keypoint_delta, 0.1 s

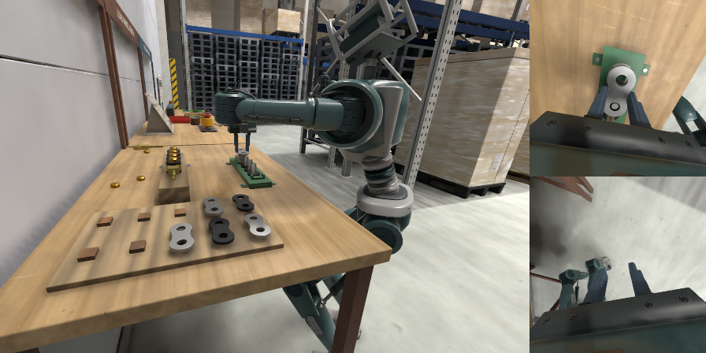R 311 141 1374, -1 100 0, 63 0 78, 38. L -87 234 992, 0 100 2, 95 -1 32, 34. Base. Camera 307, 1 33 94, 100 -4 0

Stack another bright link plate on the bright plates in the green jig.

R500500500 L500510500468500489532500511 B500500500
